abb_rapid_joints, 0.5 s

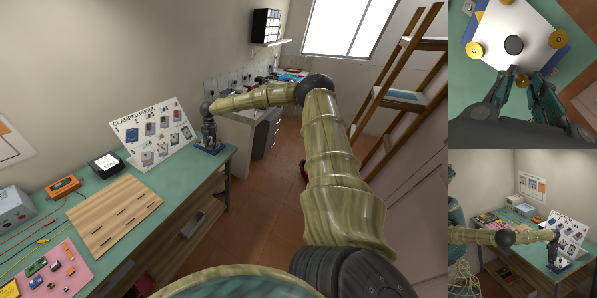R joints 114 47 49 89 108 69 78, 822 -368 56, 0 0 -100, -72 -70 0, 31. Torso joints 595. Base. Camera 124 -45 635, 67 -40 -62, -51 -86 0
MoveAbsJ [114.1,46.5,49.0,88.7,108.1,68.6,78.4], vmax, fine, tool0;
g_MoveTo 31.2;
Set_torso [594.8];
Set_base [0.0,0.0,0.0];

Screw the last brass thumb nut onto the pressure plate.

MoveAbsJ [112.8,47.3,51.2,88.7,106.8,69.9,56.4], vmax, fine, tool0;
Set_base [0.1,0.0,0.0];
